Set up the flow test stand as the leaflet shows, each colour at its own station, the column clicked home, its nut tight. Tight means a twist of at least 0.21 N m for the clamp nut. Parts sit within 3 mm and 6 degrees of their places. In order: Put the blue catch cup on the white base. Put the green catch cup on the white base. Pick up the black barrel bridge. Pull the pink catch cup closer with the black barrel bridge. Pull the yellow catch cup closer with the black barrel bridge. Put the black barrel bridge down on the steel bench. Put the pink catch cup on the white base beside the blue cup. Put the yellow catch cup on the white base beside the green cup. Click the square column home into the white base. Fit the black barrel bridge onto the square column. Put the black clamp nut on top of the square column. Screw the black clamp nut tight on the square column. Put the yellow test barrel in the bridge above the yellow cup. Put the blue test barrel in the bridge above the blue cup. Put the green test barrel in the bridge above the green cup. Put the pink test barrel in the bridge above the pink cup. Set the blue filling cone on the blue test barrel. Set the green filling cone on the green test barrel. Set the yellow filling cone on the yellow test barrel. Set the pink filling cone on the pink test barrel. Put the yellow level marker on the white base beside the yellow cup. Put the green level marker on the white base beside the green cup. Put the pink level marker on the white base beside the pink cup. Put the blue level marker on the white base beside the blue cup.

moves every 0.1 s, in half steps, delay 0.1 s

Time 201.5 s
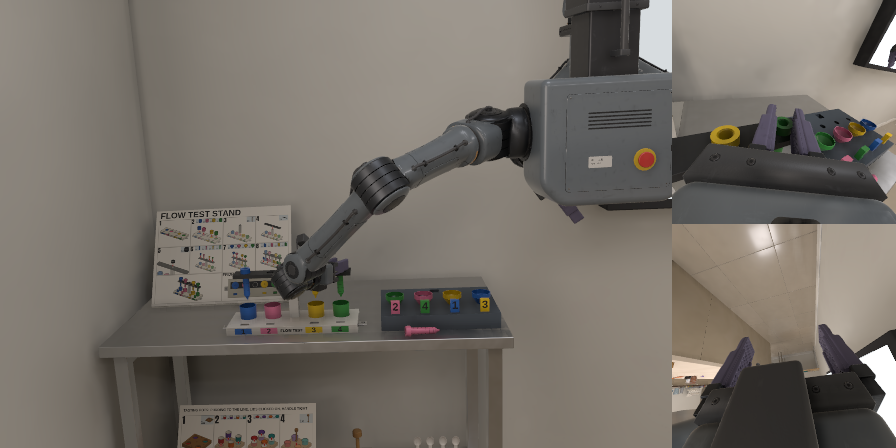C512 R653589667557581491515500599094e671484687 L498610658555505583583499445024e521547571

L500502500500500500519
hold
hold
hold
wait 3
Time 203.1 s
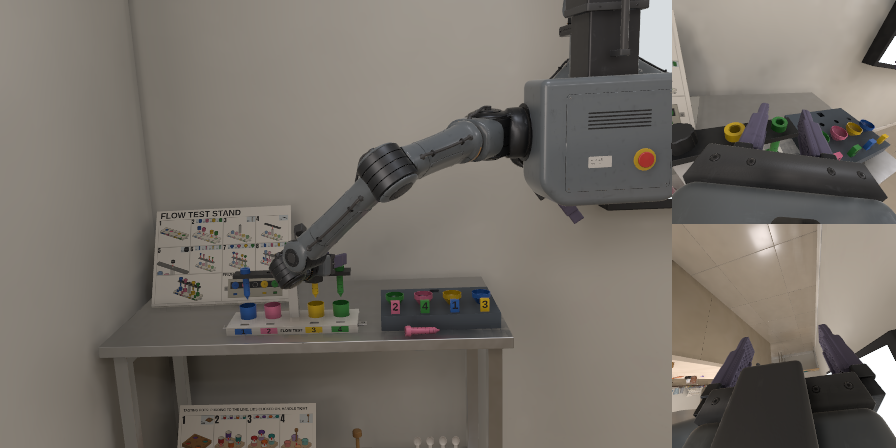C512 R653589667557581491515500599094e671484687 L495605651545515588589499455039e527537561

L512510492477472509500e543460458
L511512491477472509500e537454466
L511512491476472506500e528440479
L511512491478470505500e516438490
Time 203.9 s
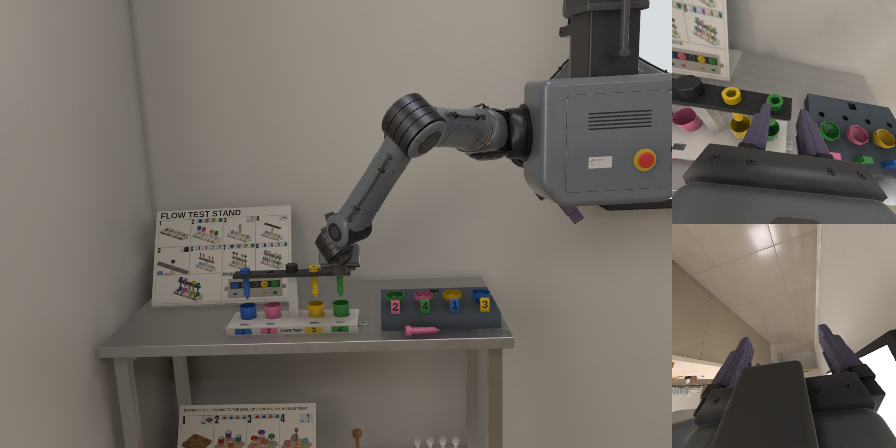C512 R653589667557581491515500599094e671484687 L500610647502550586600499498038e536512555

L512520486474470499500e480442533
L514520486476470498500e476446540
L514520486477472496500e471452549
L514520486475472495500e467456554
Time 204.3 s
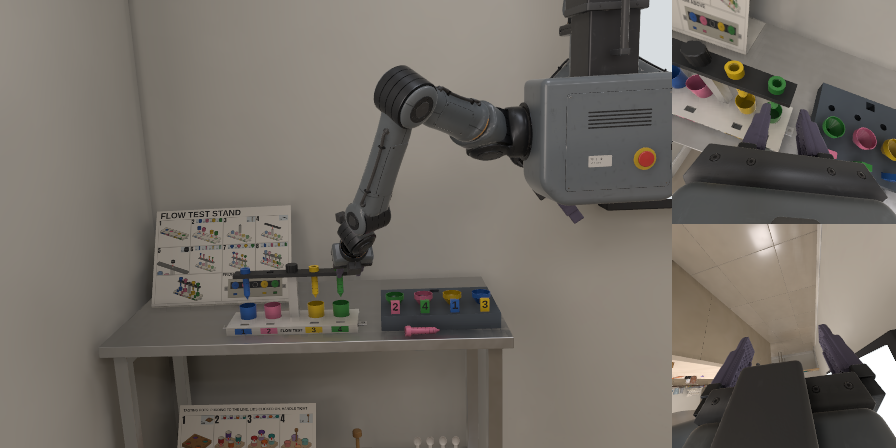C512 R653589667557581491515500599094e671484687 L503614644485565574598499520038e531500564

L514520486477470493500e465460557
L514520486478470492500e463464565
L516520485477472491500e462468573
L516518485478472489500e471476562
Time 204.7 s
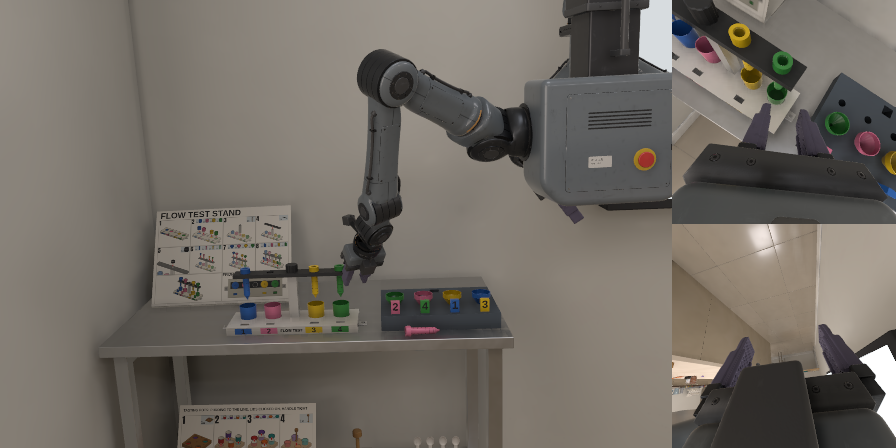C512 R653589667557581491515500599094e671484687 L506619641475578557591499541038e523492578

L516518485478470489500
L519518484479470487500
L521518484480472486500
L519518484479472485500
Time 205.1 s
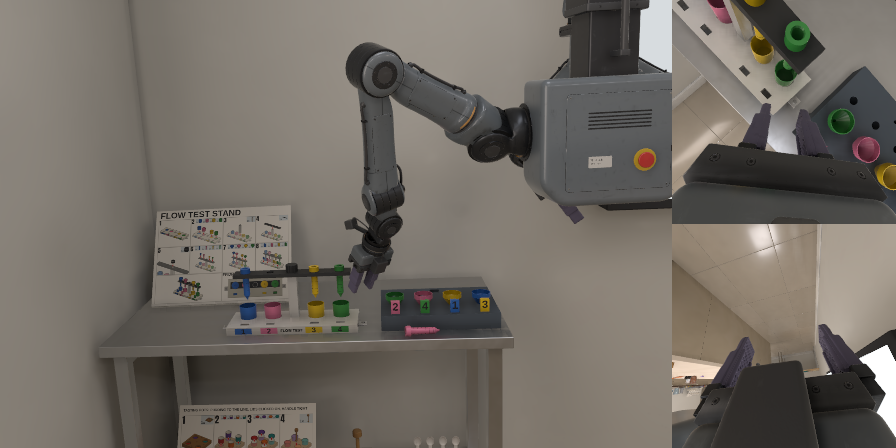C512 R653589667557581491515500599094e671484687 L510623638472588538580499561038e520490586

L520518486480470483500
L520518486483470483500
L521516484484470481500
L521516484483470480500
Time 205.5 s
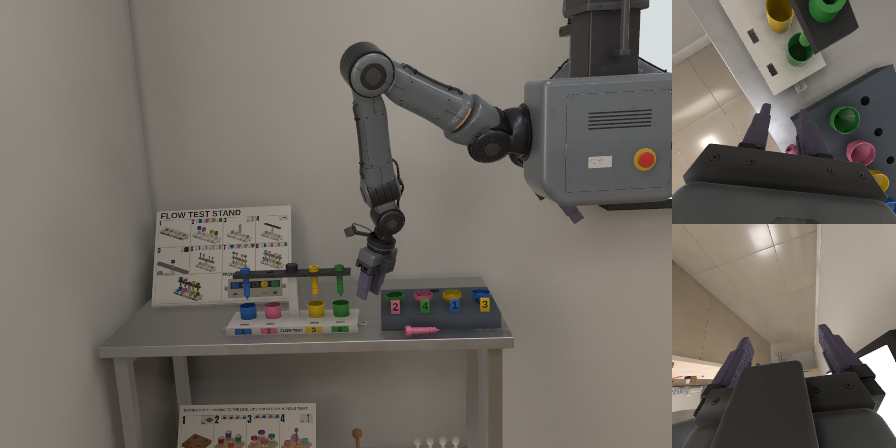C512 R653589667557581491515500599094e671484687 L515626634478596519564499577038e516490593

L523516485484472479500
L523516488487472478500
L524516487488470480500
L524516487490470478500
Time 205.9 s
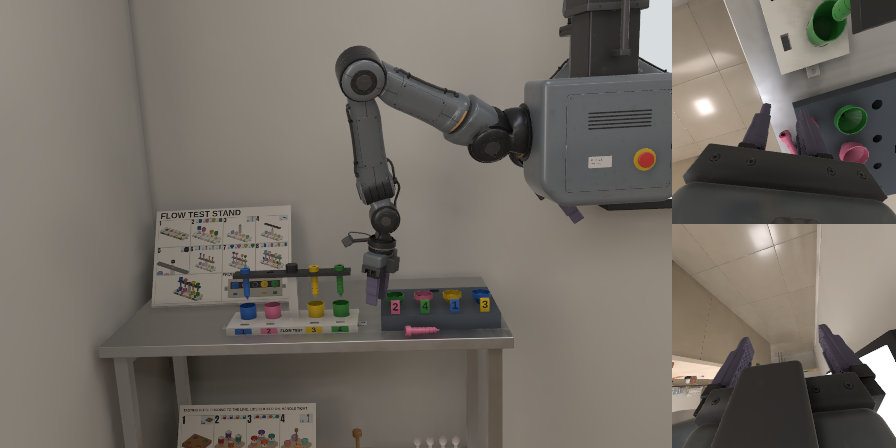C512 R653589667557581491515500599094e671484687 L520630631491599505546500589038e513492598

L523516488491470477500e490518502
L525514490491472477500
L525514490492472475500
L525514492494470476500
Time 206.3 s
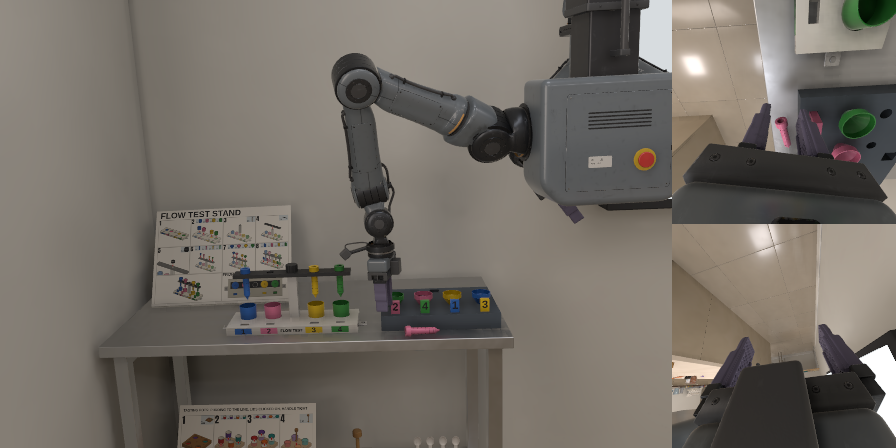C512 R653589667557581491515500599094e671484687 L525633629508600498525500597038e511496599

L525514492497470476500
L525514492498472475500
L522514493500474476500
L521512494500474479500
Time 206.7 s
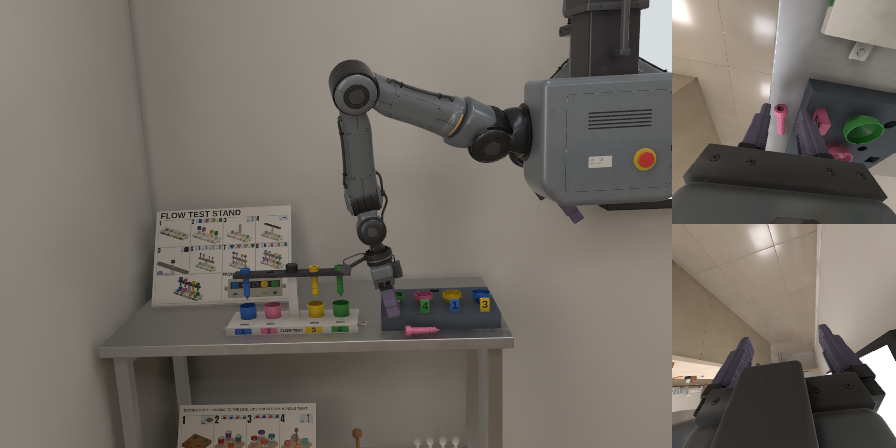C512 R653589667557581491515500599094e671484687 L530636627527596500502500600038e509499599

L517510496500480484500
L511506496501488490500
L506504500500494494500
hold
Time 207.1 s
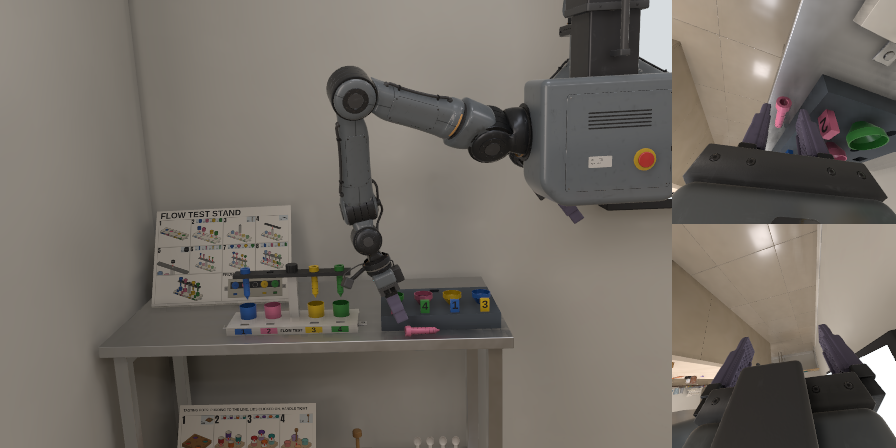C512 R653589667557581491515500599094e671484687 L534638626536593504489500599038e509501599

L500500500
hold
hold
hold
L500508500
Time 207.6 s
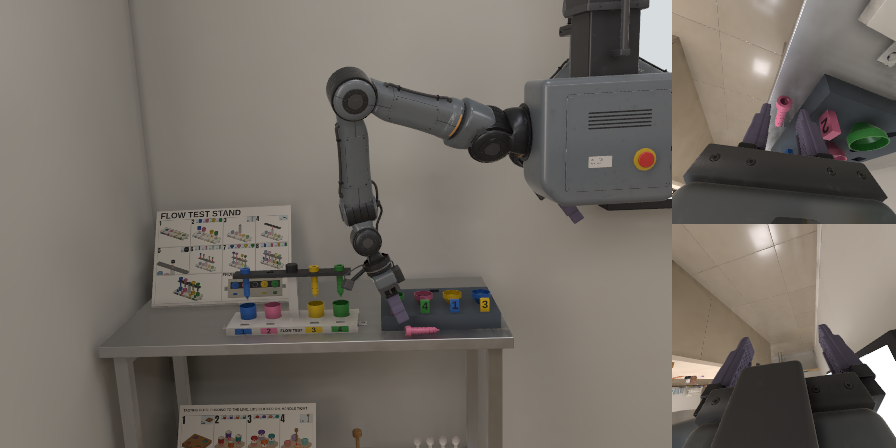C512 R653589667557581491515500599094e671484687 L534638626537593504489500599038e509501599

L503518500500502500500
L506528502500504500500
L509534502
L507532501502502501500
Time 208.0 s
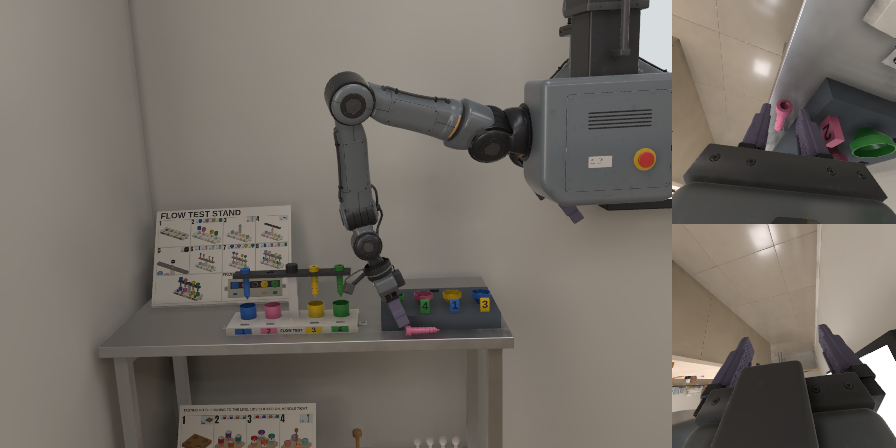C512 R653589667557581491515500599094e671484687 L534643626537593503491500600038e506506602

L504528501
L504520501
L503512500
hold
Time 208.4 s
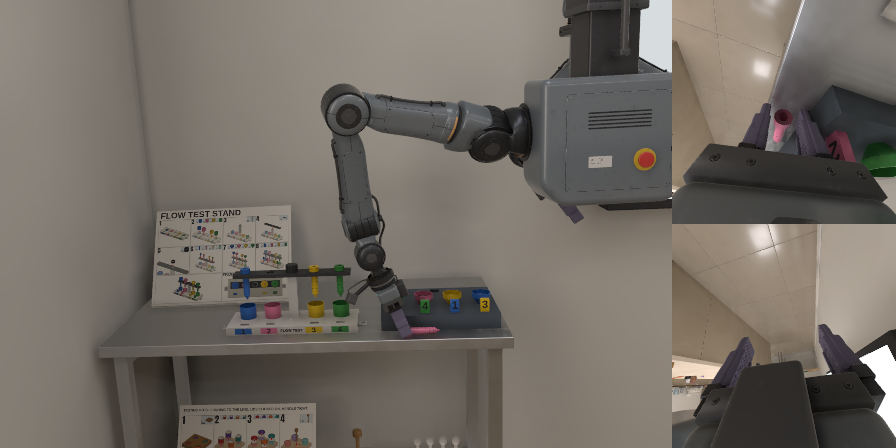C512 R653589667557581491515500599094e671484687 L536648627536593503492500600038e505510604

hold
L500500500500500500482
hold
hold
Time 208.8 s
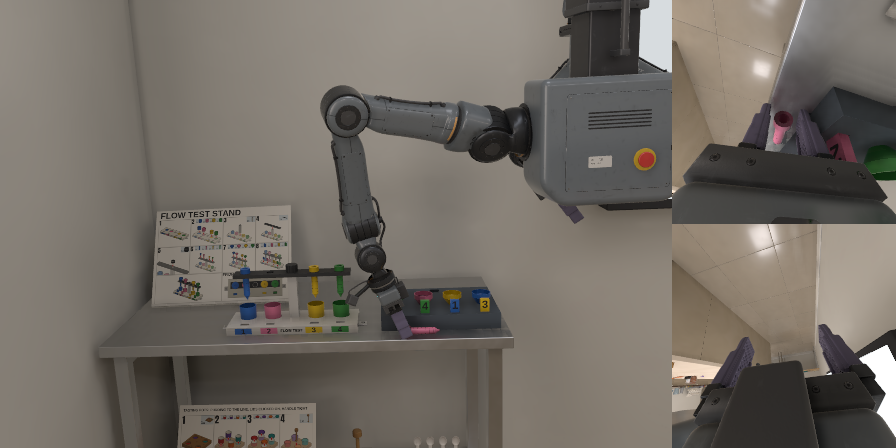C512 R653589667557581491515500599094e671484687 L536649626536593503492500600035e505511605

hold
hold
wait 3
L500494500
L497484500
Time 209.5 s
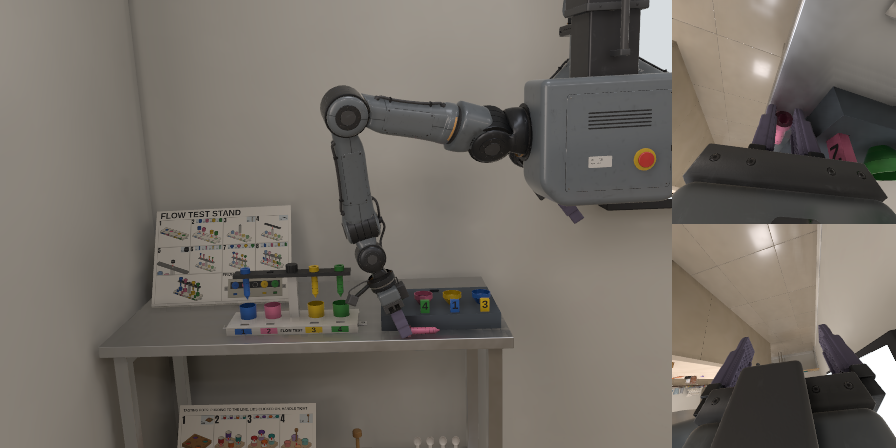C512 R653589667557581491515500599094e671484687 L536648626536593503492500600024e505510604

L497470500
L496454502e517462470
L485440505499500507500
L470432511498502514500
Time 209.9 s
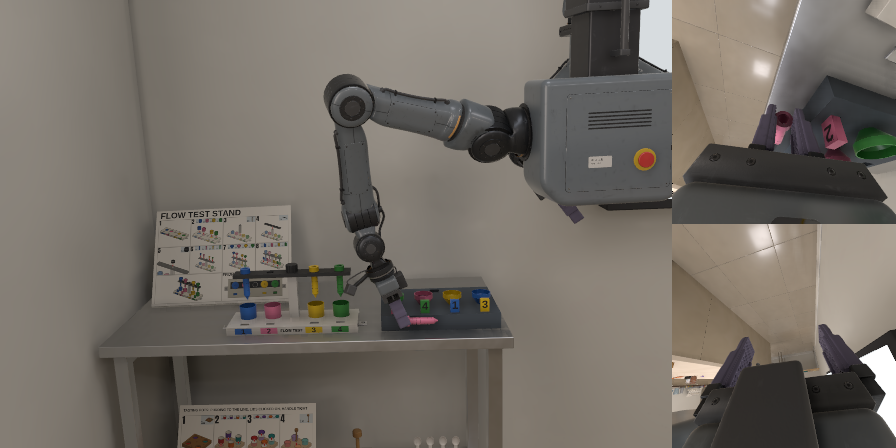C512 R653589667557581491515500599094e671484687 L534639627534594503491500600024e509502599

L452434517498502524500
L436440522497504531500
L428444526497504534500
L427444527499504536500
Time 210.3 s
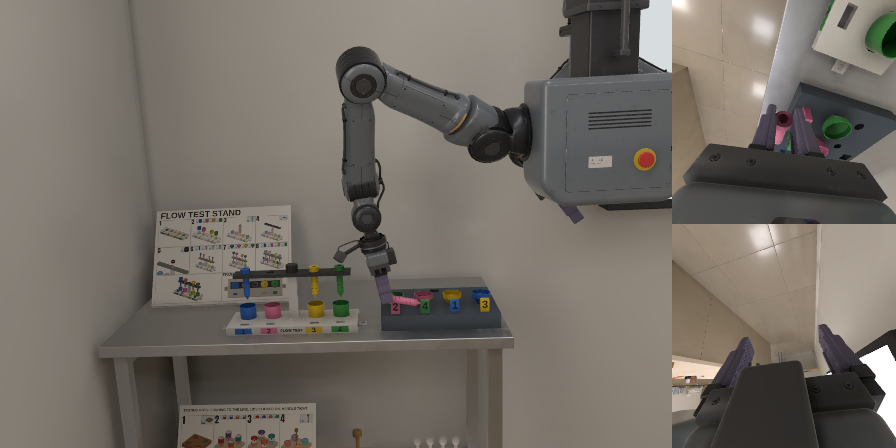C512 R653589667557581491515500599094e671484687 L521625631513599501494500600024e515490595

L424444527499504538500
L424444527499502538500
L424442527499502538500
L424442527499504538500e514480499
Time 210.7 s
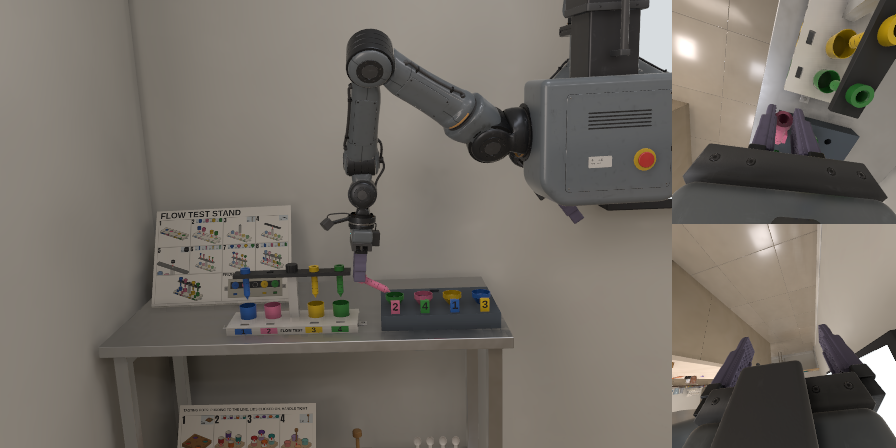C512 R653589667557581491515500599094e671484687 L504612637484599500496500600024e520482594

L426442529500504537500
L426442529500504537500
L426444529499504538500
L427446527500502537500
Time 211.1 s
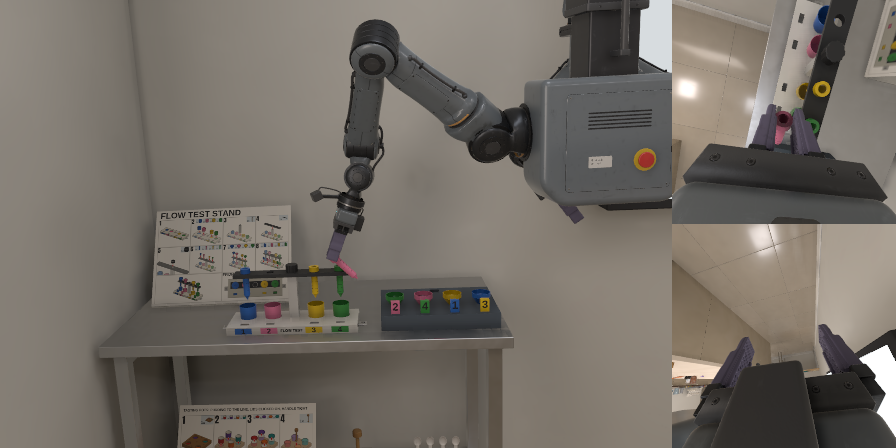C512 R653589667557581491515500599094e671484687 L488599643457590500500500600024e522479596

L427450527500502537500
L426456529500504537500
L428464528500504537500
L428470528502504538500
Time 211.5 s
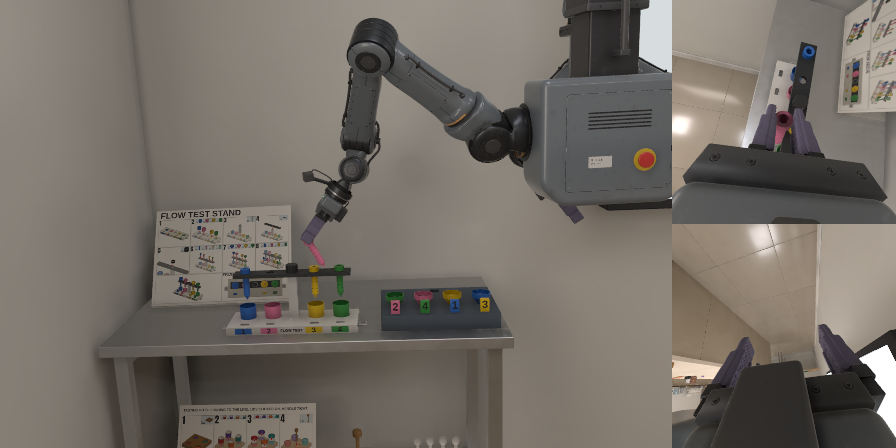C512 R653589667557581491515500599094e671484687 L472590649434575501502500600024e520479601

L428476528502504538500
L430484527502504538500
L433500527502502538500
L440514525501502535500
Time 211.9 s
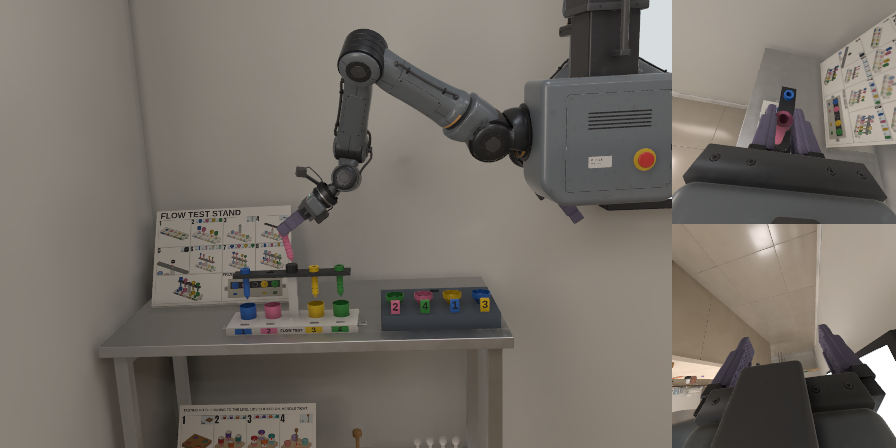C512 R653589667557581491515500599094e671484687 L456586656416554504504500600024e514486609

L455522519502502525500
L472522511501502514500
L486514504499502507500
hold
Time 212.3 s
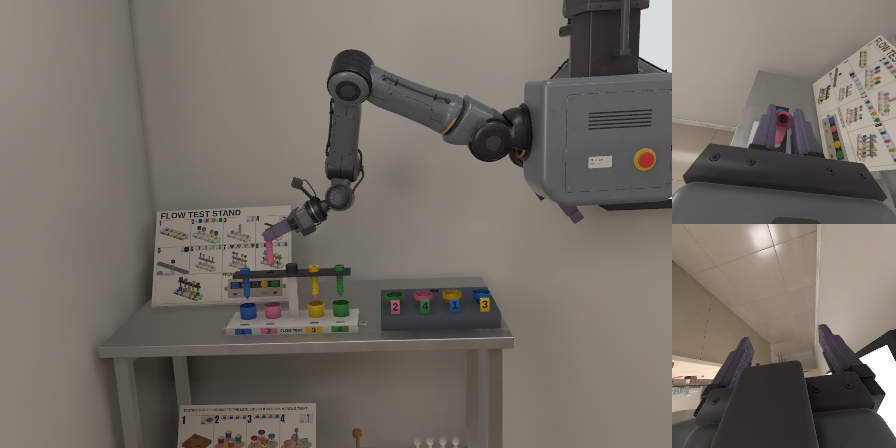C512 R653589667557581491515500599094e671484687 L449590658409542505506500600024e509493614

hold
hold
L500508500
L499518502
L499526502
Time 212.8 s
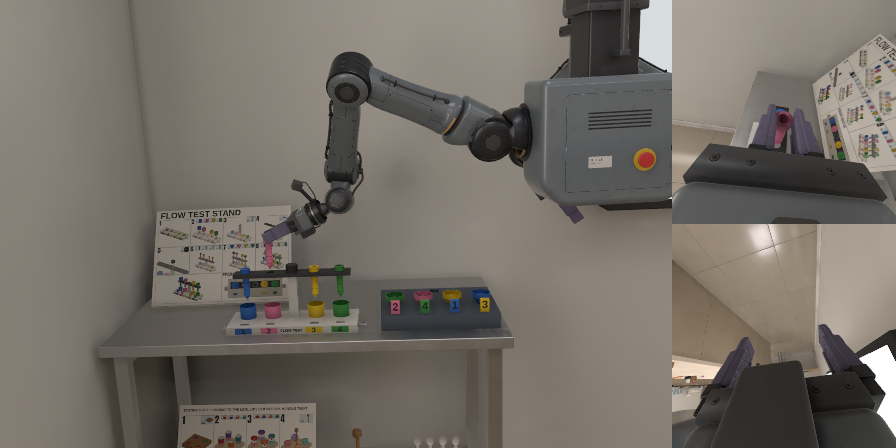C512 R653589667557581491515500599094e671484687 L449592659409542505506500600024e508495614

L500528500499500502500
L501530498
L500532500
L500540500
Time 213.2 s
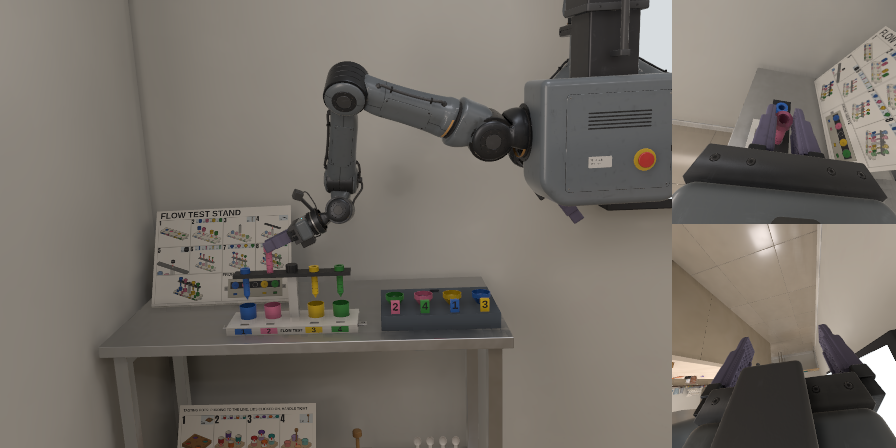C512 R653589667557581491515500599094e671484687 L449599659409541505506501600024e506500616

L500546500
L500546500
L502540501
L500528500
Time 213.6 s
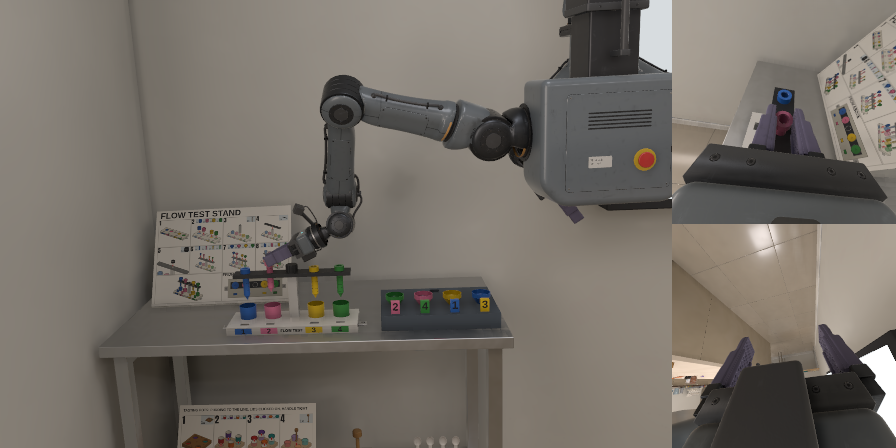C512 R653589667557581491515500599094e671484687 L449608659409541505506501600024e504507619

L500518500
L500508500
hold
hold
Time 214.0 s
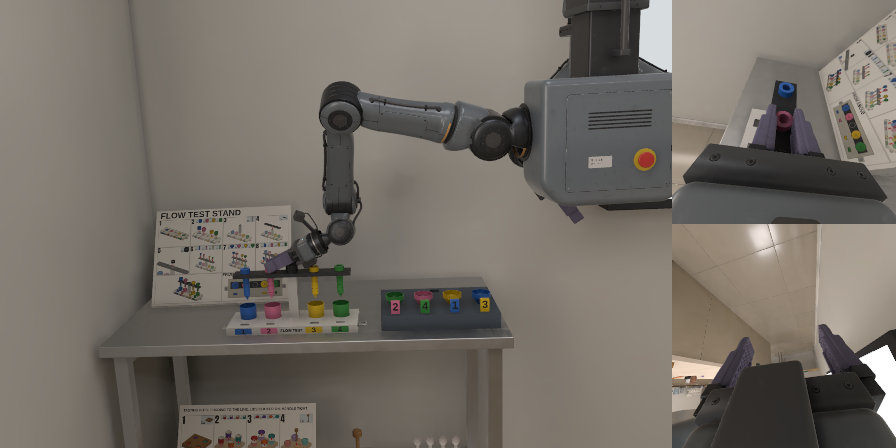C512 R653589667557581491515500599094e671484687 L449611659409541505506501600024e503509619

L500500500500500500519
hold
hold
hold
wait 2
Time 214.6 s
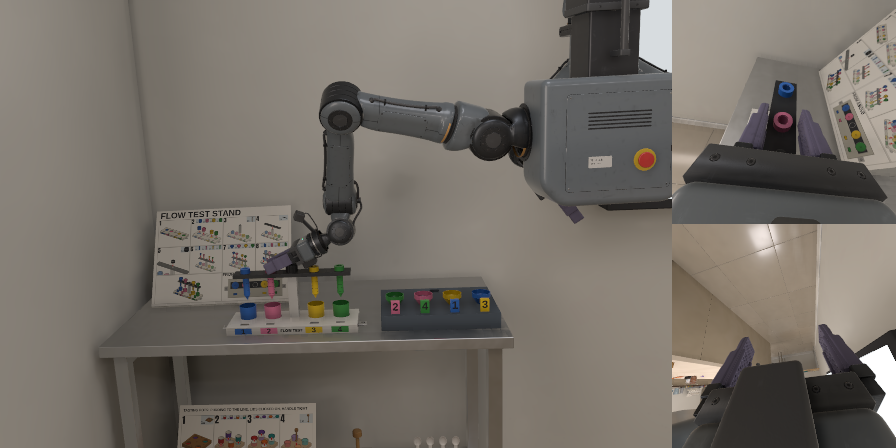C512 R653589667557581491515500599094e671484687 L449611659409541505506501600043e503509619

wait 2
L506492500
L513484500
L520474498
L524466497
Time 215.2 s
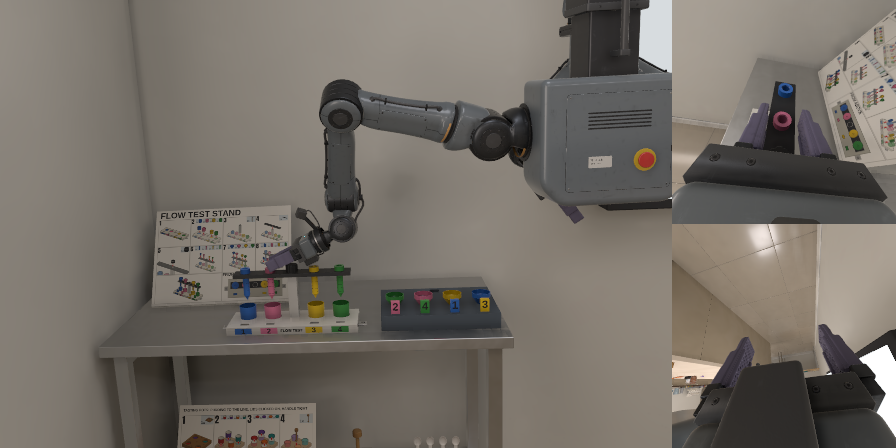C512 R653589667557581491515500599094e671484687 L451608658409541505506501600043e504507618

L520470498
L513480500
L507490501
hold
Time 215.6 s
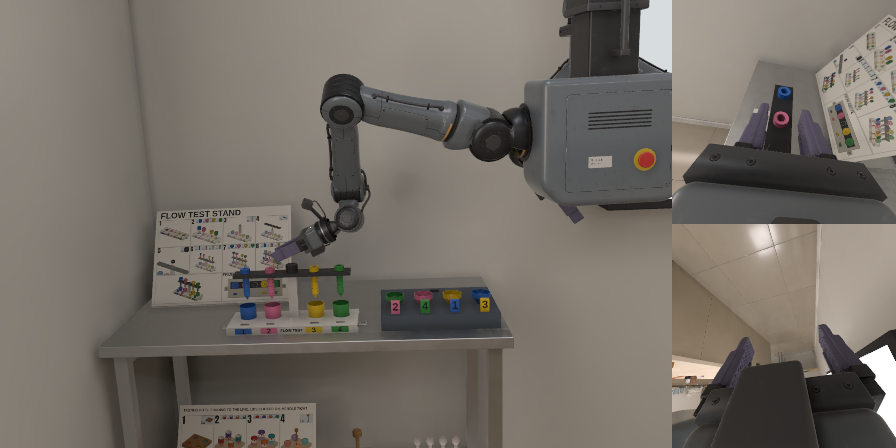C512 R653589667557581491515500599094e671484687 L455603658409541505506501600043e504505616

hold
hold
R500498500
R500494500e500494500 L500502500e498500499
R500488500e500486500 Le496498502
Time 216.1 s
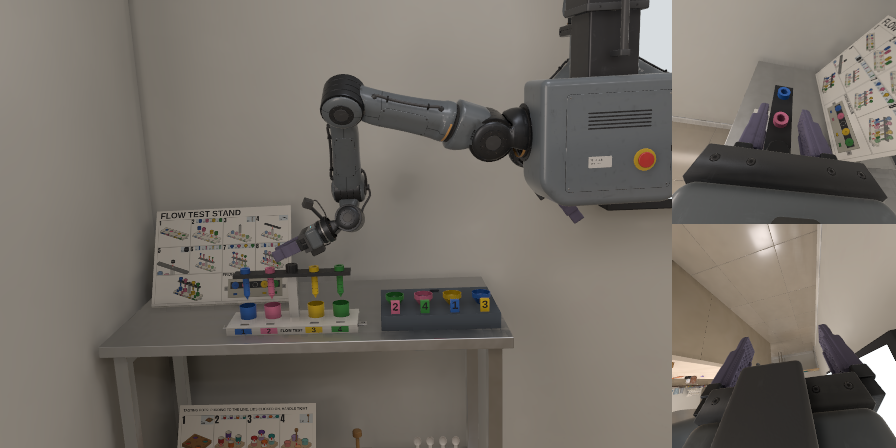C512 R653588667557581491515500599094e671483687 L455603658409541505506501600043e504505616

R500482500e500480500 Le495496506
R500476500e500476500 Le495494509
R500470500e500470500 Le495492509
R500466500e499466502 Le494490510
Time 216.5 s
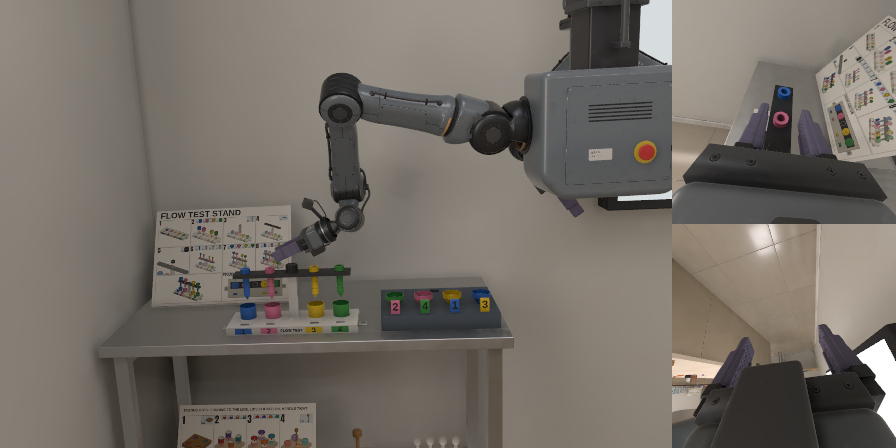C512 R653583667557581491515500599094e671478687 L455603658409541505506501600043e503504618

R500462500e499462502 Le494490510
R500460500e500460500 Le494490510
R500460500e500460500 Le495490509
R500460500e500460500 Le495488509
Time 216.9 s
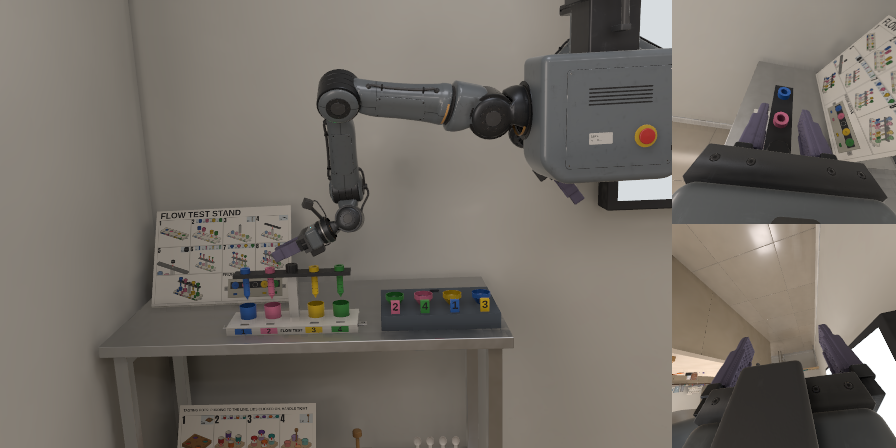C512 R653574667557581491515500599094e671469687 L455603658409541505506501600043e502502620

R500460500e500460500 Le497488510
R500462500e500462500 Le496490507
R500466500e500466500 Le498490506
R500470500e500470500 Le499490504
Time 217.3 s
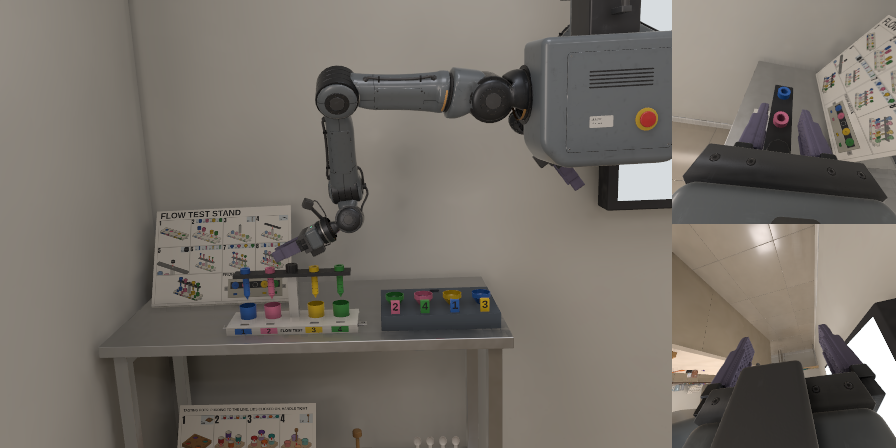C512 R653566667557581491515500599094e671461687 L455603658409541505506501600043e501500622

R500474500e500474500 L500498500e499492502
R500480500e500480500 Le499494502
R500486500e500486500
hold
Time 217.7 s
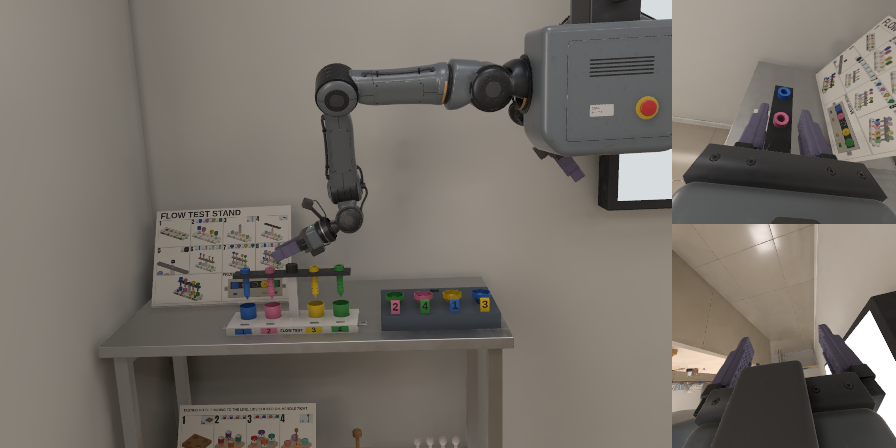C512 R653562667557581491515500599094e671456687 L455603658409541505506501600043e501499622

hold
L503500500501500498531
R500498500 L517500499500500494500
L534504497499500489500
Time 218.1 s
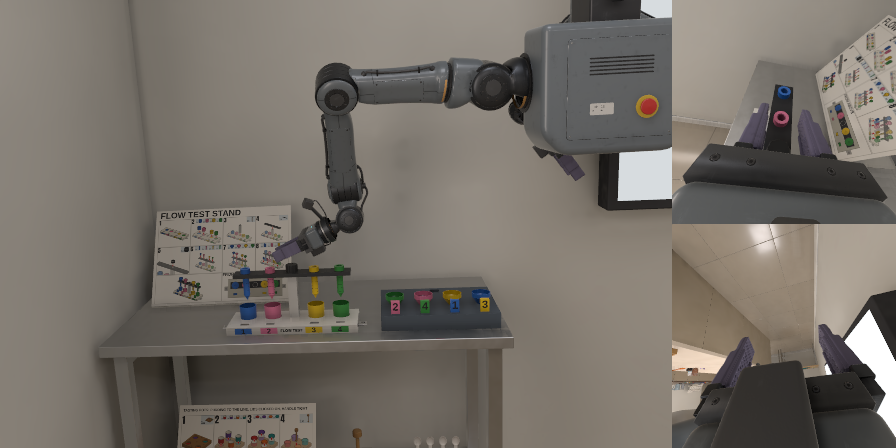C512 R653561667557581491515500599094e671456687 L455603658409542505506500600043e501499622

L562508498500500479500
L588512496499500470500
L603514496497500466500
L612516495497498463500
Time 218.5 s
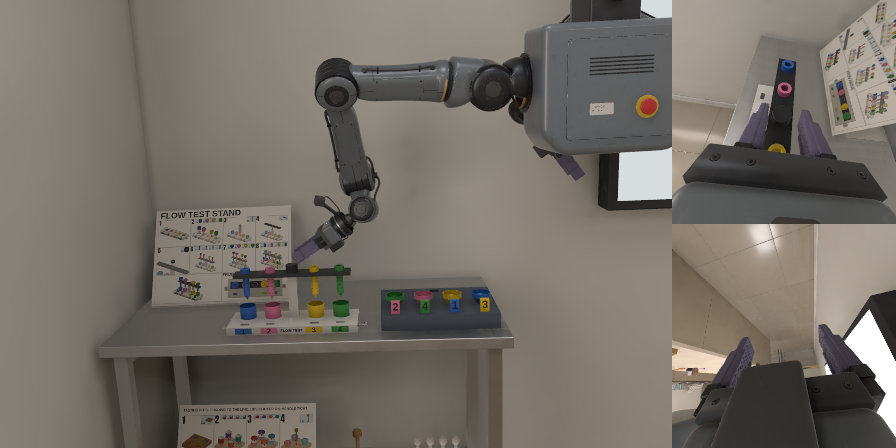C512 R653561667557581491515500599094e671456687 L474605657420560505506500600045e501496622

L615516495497498463500
L615518495497500461500
L615522495497500461500
L615524495498500462500
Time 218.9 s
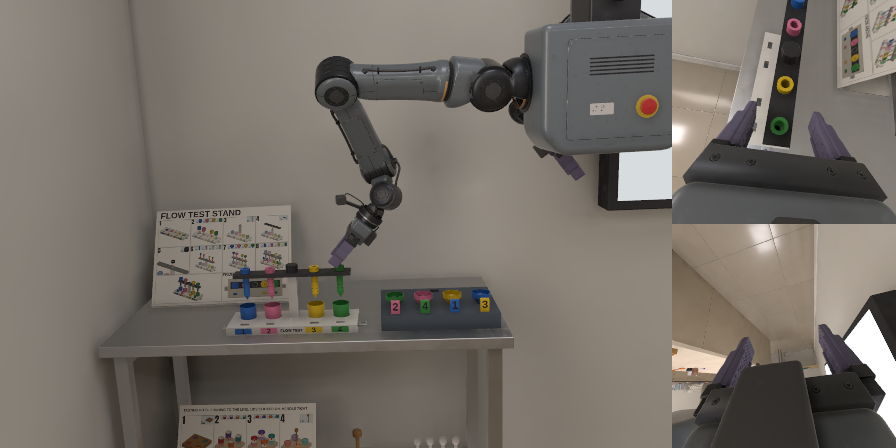C512 R653561667557581491515500599094e671456687 L499609656440580503506500600074e501495621

L617526495498500462500
L617526495497500461500
L617526495497500461500
L617526495497500463500
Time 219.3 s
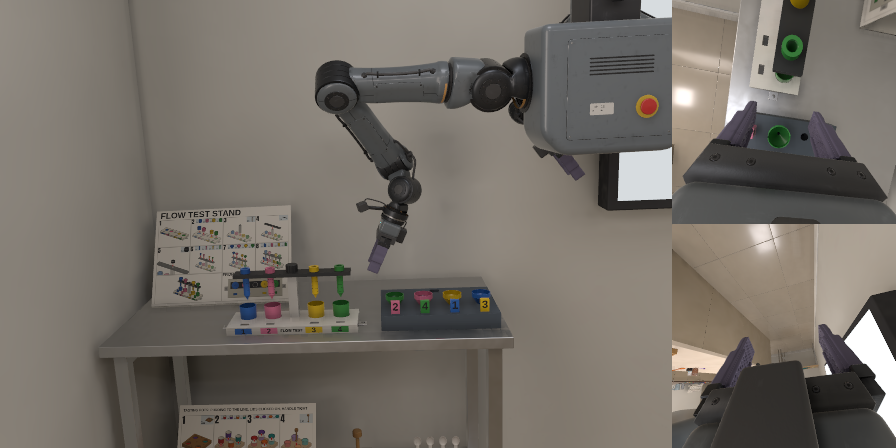C512 R653561667557581491515500599094e671456687 L524615655466594502506500600074e501499622

L617526495497500463500
L617524495497500461500
L616524494497500461500
L617522495498500462500
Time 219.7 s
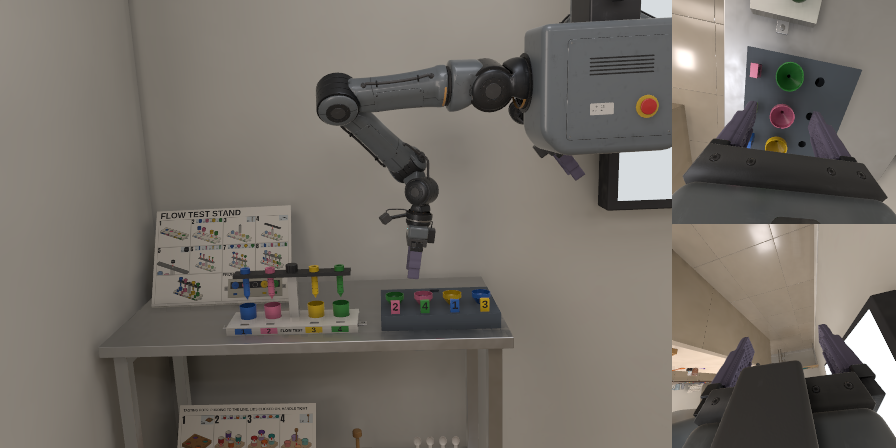C512 R653561667557581491515500599094e671456687 L550620654493600500506500600074e501506624

L619522496498500462500
L615520495498500462500
L609520496499500465500
L600516496499500467500
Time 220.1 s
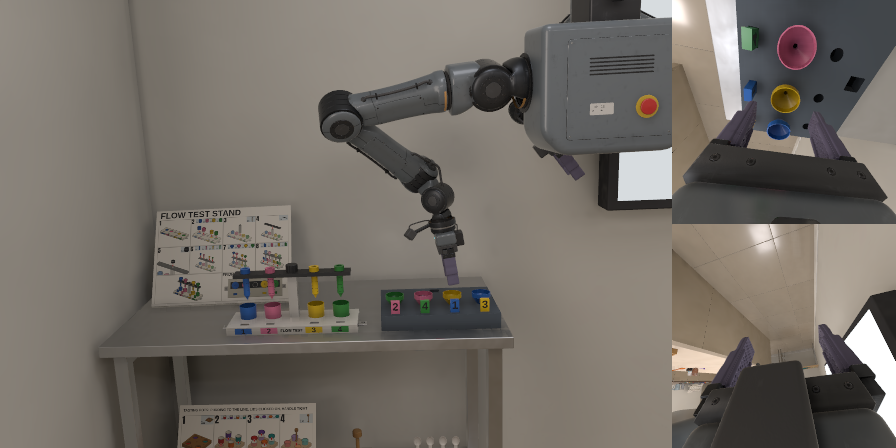C512 R653561667557581491515500599094e671456687 L575625653521598499506500600074e502517626

L576512497498500475500
L547508498499500483500
L521504500
hold
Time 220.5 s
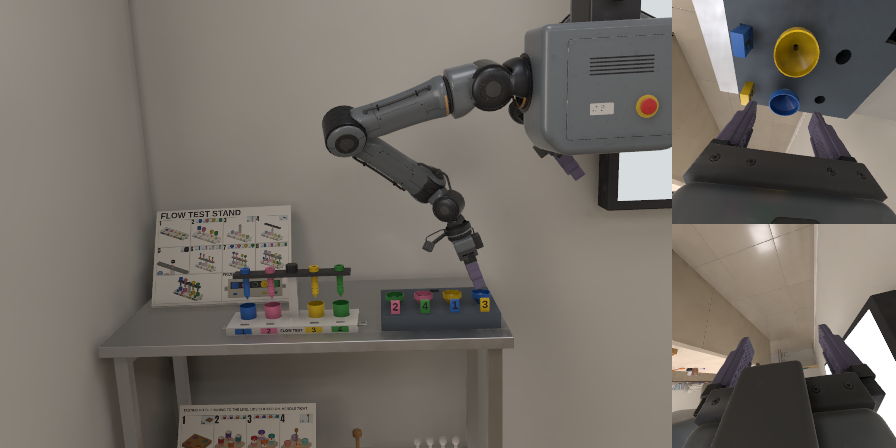C512 R653561667557581491515500599094e671456687 L587627653534594498506500600074e504523627

L500500500
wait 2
L500508500
L501516498
L504526498
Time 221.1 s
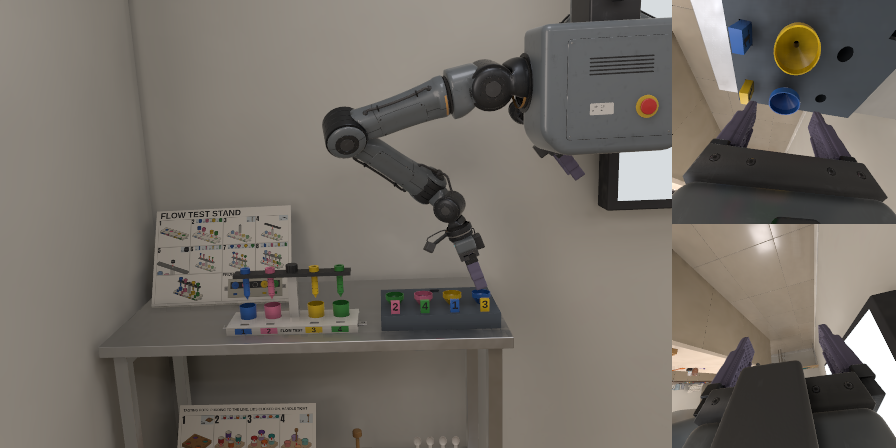C512 R653561667557581491515500599094e671456687 L587628653534594498506500600074e504525627

L506532500498498499500
L506530500
L506526500e503514505
L503520500
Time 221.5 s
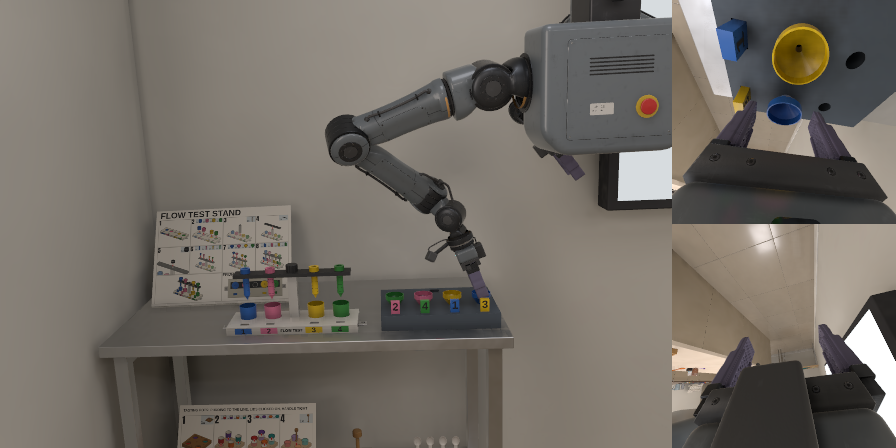C512 R653561667557581491515500599094e671456687 L588635653535594498505501600074e506529627

L502512501
hold
hold
L500500500500500500465
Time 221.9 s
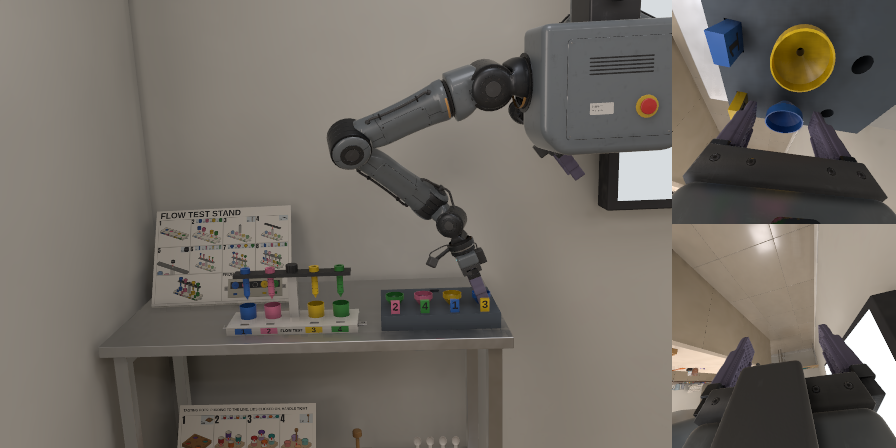C512 R653561667557581491515500599094e671456687 L589637653534594498505501600074e506530628

hold
hold
hold
hold
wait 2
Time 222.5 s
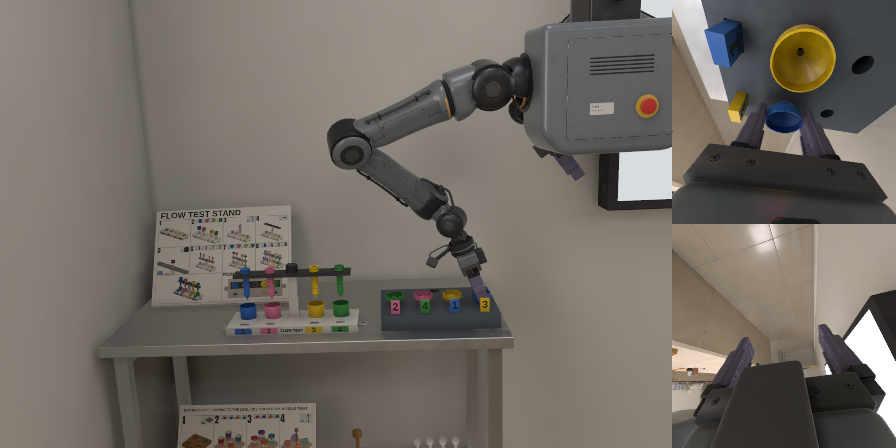C512 R653561667557581491515500599094e671456687 L589637653534594498505501600045e506530628

hold
hold
L500500500500500500494
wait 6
L500494500
L500486500
L500474500
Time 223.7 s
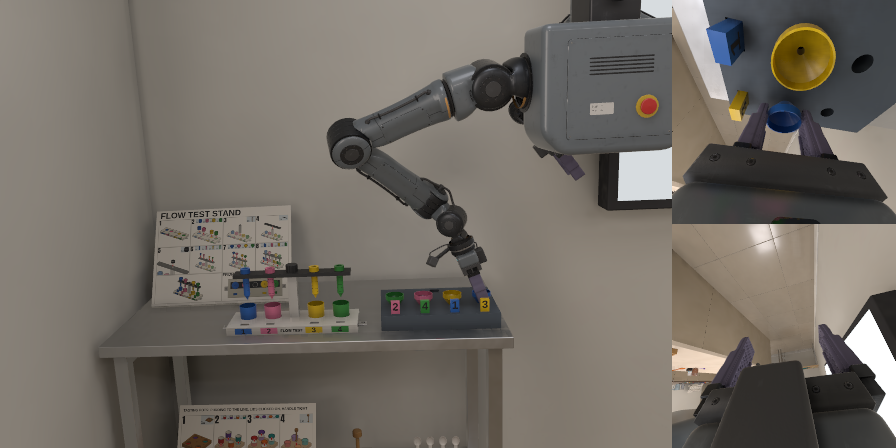C512 R653561667557581491515500599094e671456687 L589636653534594498505501600044e506530628

L497466500
L487460500500496500500
L472456499498490499500
L445456503500480500500
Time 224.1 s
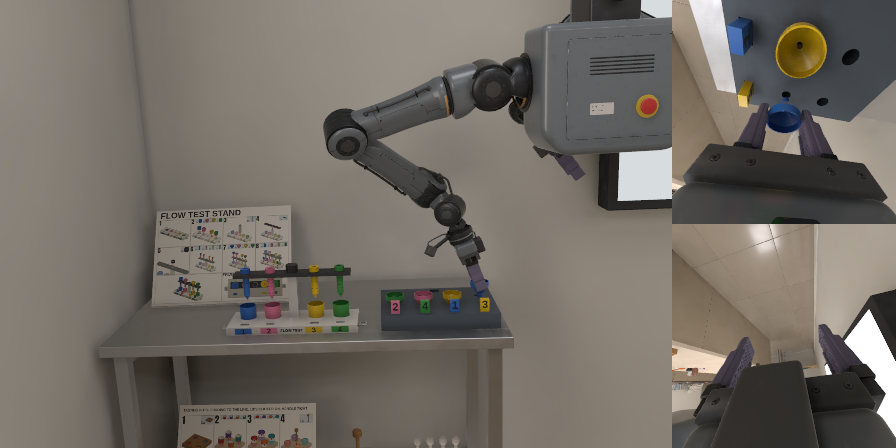C512 R654561667557581491515500599094e671456687 L586627653535594499502501600044e503521627

L422460505500472500500
L408464506501468498500
L401466508501466498500
L397468507500466500500
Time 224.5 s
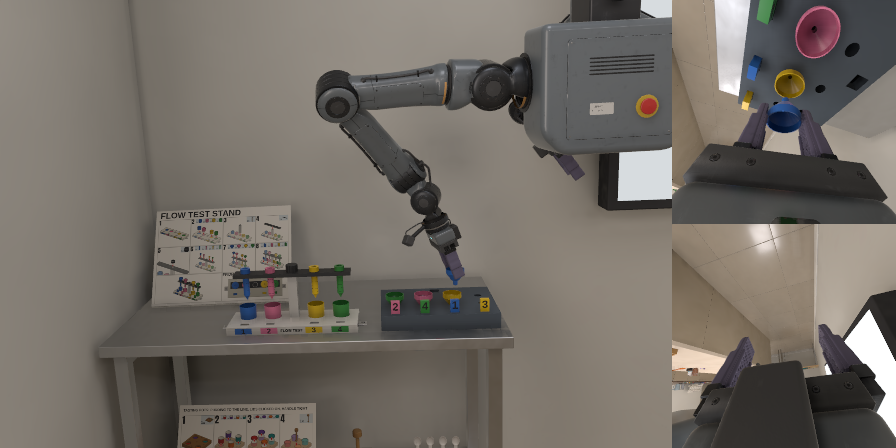C512 R653561667557581491515500599094e671456687 L567619654534594507478500598044e501496622

L397468507500466500500
L397470507500464500500
L397470507500464500500
L394470507500464500500
